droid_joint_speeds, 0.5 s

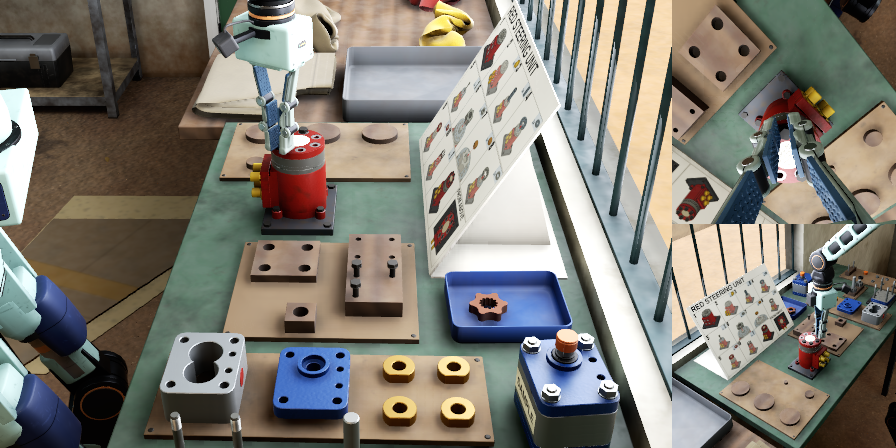R joints -34 28 -37 116 25 44 116, 455 27 968, 0 1 -100, -72 70 1, 12. Torso joints 401. Base. Camera 314 -1095 1527, 16 83 -53, 98 -21 -2

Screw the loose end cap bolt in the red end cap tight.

[0.26, -0.07, 0.31, -0.01, -0.21, -0.06, -1.05, 0.80, 0.000, 0.000, 0.000, 0.000]
